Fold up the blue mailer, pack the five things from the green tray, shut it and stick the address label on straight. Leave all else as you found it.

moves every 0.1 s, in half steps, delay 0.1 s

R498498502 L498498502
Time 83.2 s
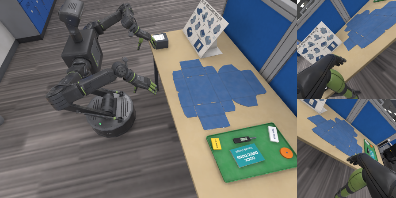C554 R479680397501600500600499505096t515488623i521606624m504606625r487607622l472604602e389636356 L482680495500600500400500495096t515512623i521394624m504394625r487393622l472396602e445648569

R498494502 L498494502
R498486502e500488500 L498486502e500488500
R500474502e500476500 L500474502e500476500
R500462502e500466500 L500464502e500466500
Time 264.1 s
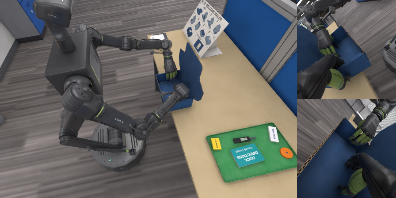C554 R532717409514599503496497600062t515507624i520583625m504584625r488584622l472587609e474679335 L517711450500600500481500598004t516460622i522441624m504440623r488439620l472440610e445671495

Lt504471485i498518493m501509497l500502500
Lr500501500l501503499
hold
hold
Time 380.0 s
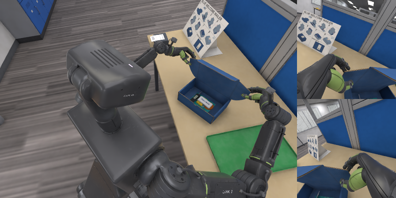C554 R613671376457559568584500554025t515526624i524567625m506565626r490541566l479539560e570663269 L553671443564559450439500421027t515475624i524433625m506433625r490460566l479461560e443671412

Rt500504500i500495500m500494500 Lt500496500i500505500m500505500
Rt500505500i500495500m500494500 Lt500496500i500506500m500505500
Rt500505500i500495500m500494500 Lt500495500i500506500m500505500
Rt500505500i500495500m500494500 Lt500495500i500506500m500505500
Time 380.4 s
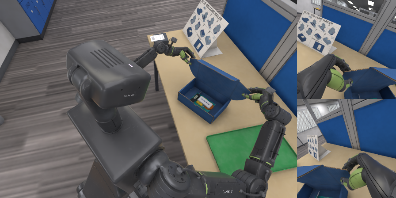C554 R613671376457559568584500554013t515531624i524561626m506558626r490541566l479539560e570663269 L553671443564559450439500421016t515471624i524440626m506439625r490460566l479461560e443671412

Rt500505500i500494500m500494500 Lt500495500i500506500m500505500
Rt500505500i500494500m500499499 Lt500495500i500506500m500505500
Rt500505500i500494500 Lt500495500i500506500m500505500
Rt500505500i500495500 Lt500495500m500505500
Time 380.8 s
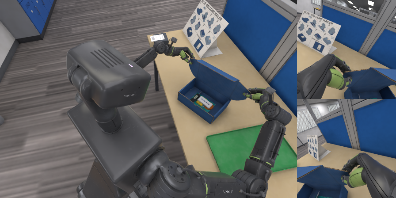C554 R613671376457559568584500554002t515537625i524554626m506555625r490541566l479539560e570663269 L553671443564559450439500421003t515465625i524447626m506445626r490460566l479461560e443671412

Rt500505500 Lt500495500m500504500
Rt500504498i499496498m500498499 Lt500496499i499504499m500502499
Rt501512495i498492496m500494497r500500497l500501498 Lt501488495i498507497m499506496r500500498l500499498
R498498500t502520491i497489495m499490495l501500497 Lt502480491i497511495m499510494r500500497l500500497
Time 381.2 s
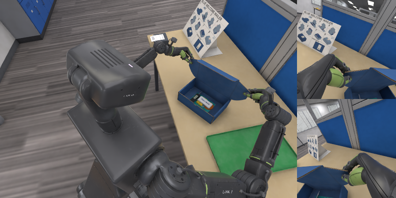C554 R613671376457559568584500554000t515539624i524552626m506555625r490541566l479539559e570663269 L553671443564559450439500421000t515463625i524450626m506447626r490460565l479461559e443671412

Rt503522490i497488495m499490495r500500497l501500497 Lt502477490i497511495m499511494l501500497
Rt503521491m499491496r500500497l501500497 Lr500500497l501500497
Rr500500497 Lr500500497
Rr500500497l500500498 Ll500500498
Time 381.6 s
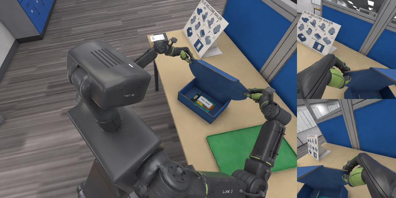C554 R613671376457559568584500554000t515540624i525551625m506554625r490541562l479539555e570663269 L553671443564559450439500421000t515462624i524450625m507448625r490460561l479461555e444671412

Rr500500497l500500498 Lr500500497l500500498
hold
Rr500501497l500501498 Lr500499497l500499498
hold
hold
Rr499501498l500501499 L496496500t503478491r499499499l500499499
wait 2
